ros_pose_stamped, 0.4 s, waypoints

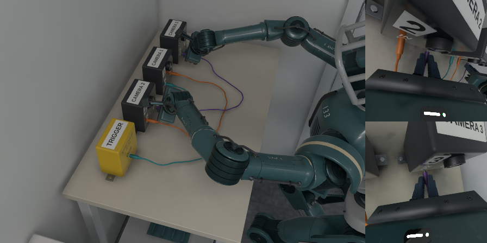R 708 -86 45, 59 -32 -74, 26 -79 55, 10. L 609 214 44, 59 -31 -74, 26 -80 55, 10. Base. Camera 22 942 996, 38 -56 -74, -82 -57 1
right_pose: {position: {x: 0.7076, y: -0.0863, z: 0.0448}, orientation: {x: 0.908, y: 0.215, z: 0.269, w: 0.239}}
right_gripper: {position: 0.0104}
left_pose: {position: {x: 0.6094, y: 0.2137, z: 0.0439}, orientation: {x: 0.908, y: 0.215, z: 0.270, w: 0.237}}
left_gripper: {position: 0.0104}
base: {forward: 0.0000, left: 0.0000, turn_left: 0.000}

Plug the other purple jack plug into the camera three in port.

right_pose: {position: {x: 0.7099, y: -0.0864, z: 0.0447}, orientation: {x: 0.906, y: 0.220, z: 0.269, w: 0.240}}
right_gripper: {position: 0.0000}
left_pose: {position: {x: 0.6163, y: 0.2163, z: 0.0436}, orientation: {x: 0.907, y: 0.216, z: 0.271, w: 0.237}}
left_gripper: {position: 0.0002}
base: {forward: 0.0006, left: 0.0002, turn_left: 0.000}
